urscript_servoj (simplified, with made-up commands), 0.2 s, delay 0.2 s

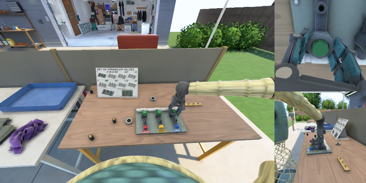R joints 122 60 46 127 -87 -69 -106, 574 -291 77, 0 -1 -100, 22 97 -1, 50. Torso joints 610. Base. Head 0 41. Camera 135 -1 667, 76 -1 -65, -1 -100 0
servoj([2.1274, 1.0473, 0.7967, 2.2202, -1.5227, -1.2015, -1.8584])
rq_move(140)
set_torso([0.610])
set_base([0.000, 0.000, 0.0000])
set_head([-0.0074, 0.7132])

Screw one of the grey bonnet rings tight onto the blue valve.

servoj([2.1283, 1.0471, 0.7952, 2.2178, -1.5178, -1.2011, -1.5901])
rq_move(158)
set_base([0.000, 0.000, 0.0003])
